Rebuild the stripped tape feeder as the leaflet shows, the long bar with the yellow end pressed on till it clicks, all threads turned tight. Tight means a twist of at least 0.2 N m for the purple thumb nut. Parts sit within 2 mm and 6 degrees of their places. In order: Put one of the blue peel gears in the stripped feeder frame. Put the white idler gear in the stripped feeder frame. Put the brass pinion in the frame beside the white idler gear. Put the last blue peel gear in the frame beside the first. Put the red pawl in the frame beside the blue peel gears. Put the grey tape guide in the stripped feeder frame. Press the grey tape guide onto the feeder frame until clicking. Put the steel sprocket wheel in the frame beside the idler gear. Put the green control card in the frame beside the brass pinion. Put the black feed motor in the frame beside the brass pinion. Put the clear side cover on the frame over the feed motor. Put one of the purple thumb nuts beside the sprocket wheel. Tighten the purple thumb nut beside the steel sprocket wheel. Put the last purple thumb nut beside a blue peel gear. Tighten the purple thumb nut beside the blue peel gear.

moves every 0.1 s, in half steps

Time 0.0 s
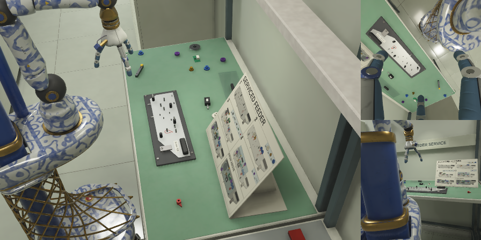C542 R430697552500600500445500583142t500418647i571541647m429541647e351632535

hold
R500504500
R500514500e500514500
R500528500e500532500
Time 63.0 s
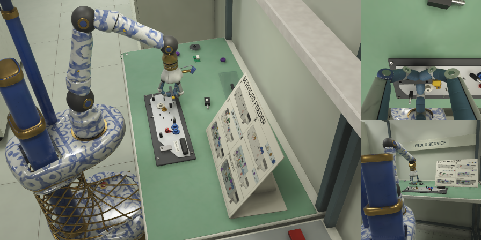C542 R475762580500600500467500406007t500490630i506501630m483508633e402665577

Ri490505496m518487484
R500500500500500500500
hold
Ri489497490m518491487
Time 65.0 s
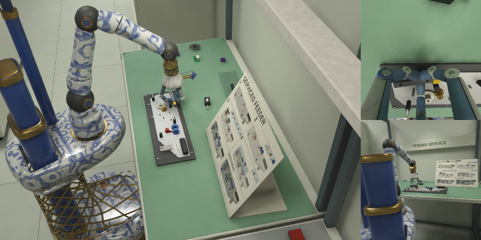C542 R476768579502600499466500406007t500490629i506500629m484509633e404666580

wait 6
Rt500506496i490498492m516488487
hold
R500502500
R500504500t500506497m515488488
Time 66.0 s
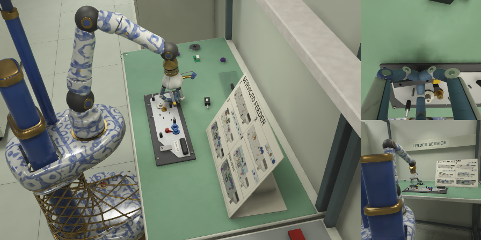C542 R476768579502600499466500406007t500490630i506500629m484509633e404666580

R500508500
R500510500
R500512500t500507497i489497492m517487487
R500514500t500508496i488497491m518487486
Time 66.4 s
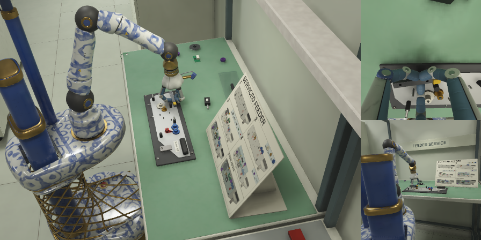C542 R476769579502600500466500406007t500490629i506500629m484509632e404666580

R500516500i487496490m519486485
R500518500t500509494i487496489m520489485
R500520500t500510494m521488485
R500516500i486496489m520489488
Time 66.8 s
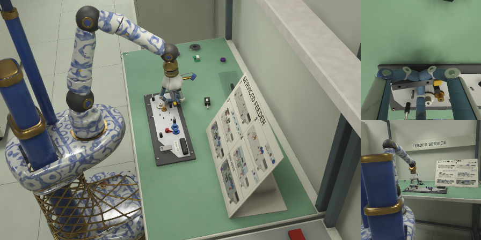C542 R476770579501600499466500406006t500491629i507500629m485509630e405667580

Rt500510494i485495488m519489488
Rm520488487
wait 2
R501516502
R503518501
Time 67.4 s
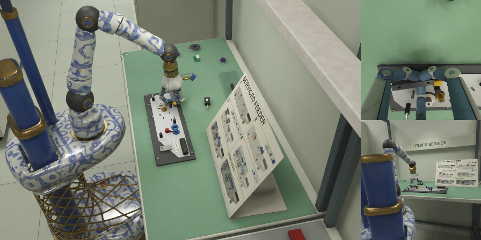C542 R476770579502600499466500406005t500491629i507500629m486509628e405667581

R503518501m519489489
R503518501
R503518501
Rt500510493i484495487m519488488
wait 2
R503518501
R503520501t500511493i483494486m520488488
hold
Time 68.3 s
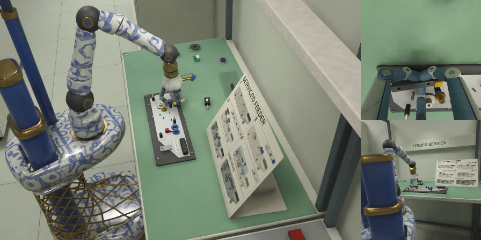C542 R476771579502600500466500406005t500491628i507500628m486509627e405667581

R503520501t500512492i482494485m521487487
hold
hold
R503522501
R503524501
R503526501
hold
Rt500512492i481493484
Rt500513492m522486486
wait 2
R503520501
R502512499
R502508499
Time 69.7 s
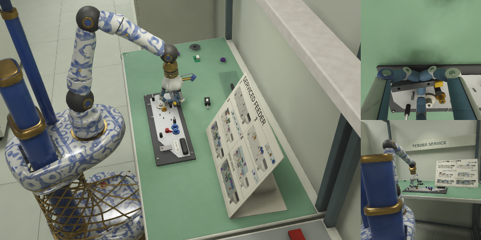C542 R476771579502600500466500406005t500491628i507500628m486509628e405667581

R502504499t500510494i485494488m517489490
Rt500503498i494498496m507496497
Rt500499499i500500499m501499499
Rt500499499i501501499m500500499
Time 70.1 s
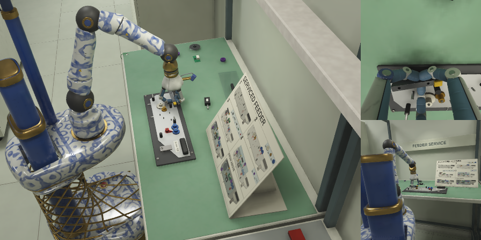C542 R476771579502600499466500406007t500490629i507500629m485509629e405667581

Rt500498499i502502499
Rt500498500i502502500m500500499
Rt500494501i506505501m497502501
Rt500491503i510508503m494503503
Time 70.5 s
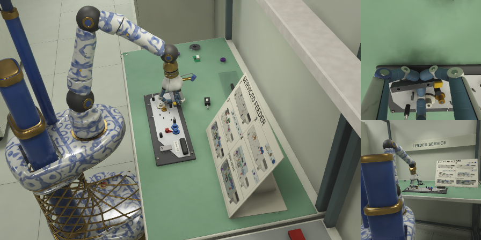C542 R476771579502600499466500406012t500488628i510502628m484510627e405667581

Rt500489504i510509504m492504505
Rt500490505i506506503m491504506
R500502500t500495503i502503502m491504507
R500498500t500501501m490505507
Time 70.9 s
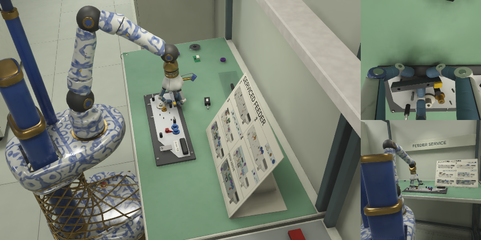C542 R476771579501600499466500406029t500476633i518510632m481512629e405667581

R500496500m490505507
R500494500499498498500m491505506
R502492499m492504505
hold
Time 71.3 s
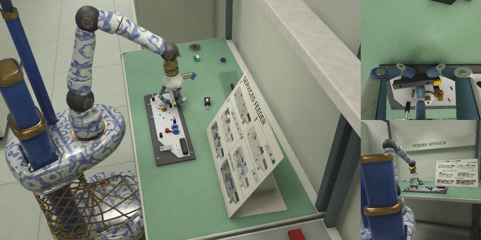C542 R476769579502600499467499406032t500479633i518510632m474515634e404666580

Rm497501502
Rm500500501
Rm501500500
Rm502499499
hold
Rm503499498
Rm503499498
Rm504498498
Rm504498499
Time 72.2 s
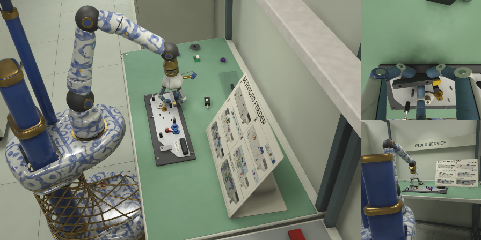C542 R476769579502600499467499406031t500479633i518510632m476514633e404666580

R500498500500502500500t500502500i498499501m505497499
R498494501500504500500m505497500
R498494501502504499500t500504500i496498501m505497500
R500496500t500504500i495497500m505497500
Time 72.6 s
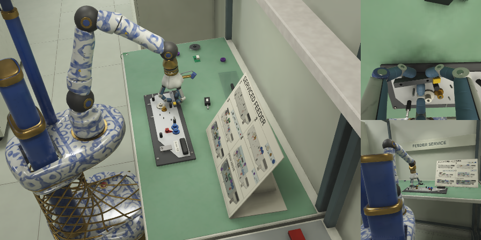C542 R476768579502600499465500406024t500481633i517509633m481511633e403666580

Ri495497500m505497500
Rt500504500i495497500m505497500
Rt500504500i495497500m500500499
Rt500504500i495497500
